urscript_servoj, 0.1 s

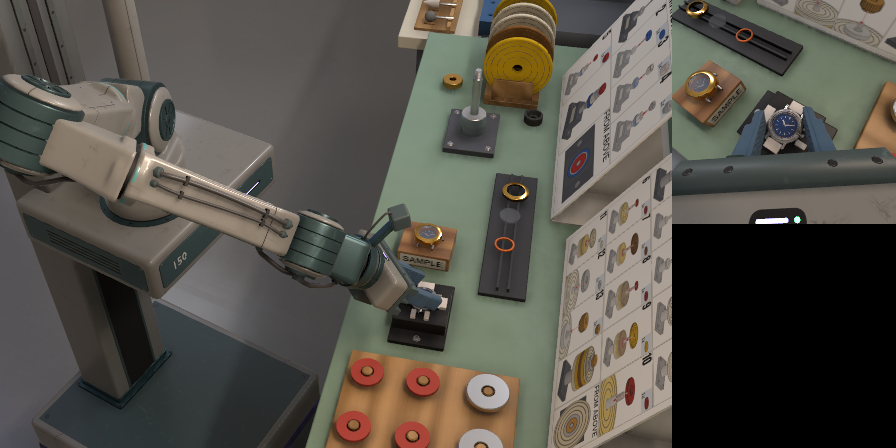R joints 69 53 69 116 -12 21 117, 581 -13 937, 43 58 -69, 81 -59 1, 42. Torso joints 489. Camera 904 -754 1823, -39 62 -69, 86 51 -2
servoj([1.2019, 0.9251, 1.2065, 2.0247, -0.2154, 0.3699, 2.0504])
rq_move(159)
set_torso([0.489])

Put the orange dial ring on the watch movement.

servoj([1.2005, 0.9190, 1.2083, 2.0241, -0.2109, 0.3690, 2.0553])
